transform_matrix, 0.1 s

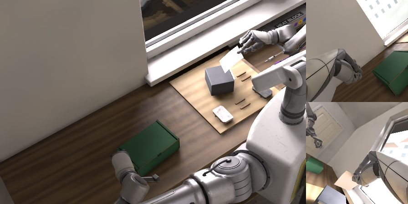R 526 -506 991, 51 64 -57, 35 45 82, 0, tips 17 42 134, 19 54 135, 7 49 68, -11 47 60. L 549 254 981, 45 -21 -86, -78 36 -50, 0, tips 17 -44 134, 25 -55 135, 7 -53 135, -11 -44 65. Base. Camera -226 805 2383, 47 -46 -75, -76 -65 -8
right matrix: -0.783 0.355 0.511 0.526 0.622 0.452 0.640 -0.506 -0.004 0.819 -0.574 0.991; gripper: 0.000; thumb: 0.017 0.042 0.134; index: 0.019 0.054 0.135; middle: 0.007 0.049 0.068; ring: -0.011 0.047 0.060
left matrix: -0.422 -0.784 0.455 0.549 -0.907 0.364 -0.213 0.254 0.002 -0.502 -0.865 0.981; gripper: 0.000; thumb: 0.017 -0.044 0.134; index: 0.025 -0.055 0.135; middle: 0.007 -0.053 0.135; ring: -0.011 -0.044 0.065
base: 0.000 0.000 0.000

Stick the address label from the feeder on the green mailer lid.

right matrix: -0.784 0.353 0.511 0.526 0.621 0.450 0.642 -0.506 -0.003 0.820 -0.572 0.991; thumb: 0.019 0.056 0.129; index: 0.021 0.040 0.130; middle: 0.007 0.048 0.068
left matrix: -0.422 -0.785 0.454 0.549 -0.907 0.363 -0.215 0.254 0.003 -0.503 -0.865 0.981; thumb: 0.018 -0.047 0.133; index: 0.025 -0.052 0.134; middle: 0.006 -0.052 0.134; ring: -0.011 -0.045 0.065
